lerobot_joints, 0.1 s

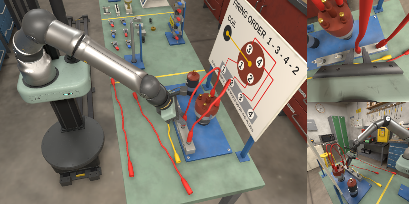R joints -27 46 33 84 -7 24 -30, 458 571 95, 9 58 -81, 98 -18 -2, 24. Torso joints 472. Base. Camera 978 342 832, -64 14 -76, 21 98 1
{"j1.pos": -27.3, "j2.pos": 46.5, "j3.pos": 32.6, "j4.pos": 84.1, "j5.pos": -6.5, "j6.pos": 24.1, "j7.pos": -29.6, "grip.pos": 22, "t1.pos": 472.0, "forward.pos": 0.0, "left.pos": 0.0, "turn_left.pos": 0.0}

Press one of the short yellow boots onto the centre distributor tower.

{"j1.pos": -27.3, "j2.pos": 45.4, "j3.pos": 32.1, "j4.pos": 84.4, "j5.pos": -6.0, "j6.pos": 25.4, "j7.pos": -28.4, "grip.pos": 22, "t1.pos": 472.1, "forward.pos": -0.2, "left.pos": 0.0, "turn_left.pos": 0.0}
